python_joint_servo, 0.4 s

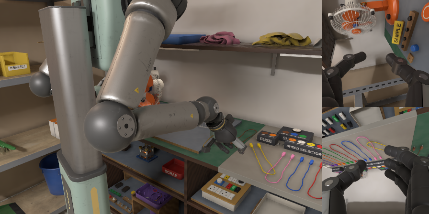R joints -47 23 0 134 -1 -47 -66, 350 -280 947, 64 0 -77, 0 100 0, 29, tips 0 -24 145, 23 23 147, 0 22 147, -23 23 147. L joints -44 -4 50 106 -18 14 14, 248 602 983, 85 48 -20, -25 5 -97, 32, tips 0 27 144, 23 -101 131, 0 -23 145, -23 -101 131. Torso joints 911. Base. Camera -308 -790 1369, 53 79 -31, 83 -56 -2
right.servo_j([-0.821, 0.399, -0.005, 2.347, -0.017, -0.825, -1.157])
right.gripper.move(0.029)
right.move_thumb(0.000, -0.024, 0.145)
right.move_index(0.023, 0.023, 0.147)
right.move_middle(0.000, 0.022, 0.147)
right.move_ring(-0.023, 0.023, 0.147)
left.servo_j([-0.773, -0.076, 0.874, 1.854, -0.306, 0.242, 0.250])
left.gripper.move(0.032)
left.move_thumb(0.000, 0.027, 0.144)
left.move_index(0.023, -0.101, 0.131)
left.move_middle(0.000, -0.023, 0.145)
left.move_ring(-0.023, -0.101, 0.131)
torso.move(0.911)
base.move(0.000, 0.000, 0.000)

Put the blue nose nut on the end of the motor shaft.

right.gripper.move(0.030)
right.move_middle(0.000, 0.022, 0.146)
right.move_ring(-0.023, 0.023, 0.146)
left.servo_j([-0.617, 0.068, 0.915, 1.799, -0.456, -0.146, 0.755])
left.gripper.move(0.038)
left.move_thumb(0.000, 0.029, 0.145)
left.move_index(0.023, -0.103, 0.128)
left.move_middle(0.000, -0.027, 0.147)
left.move_ring(-0.023, -0.103, 0.129)
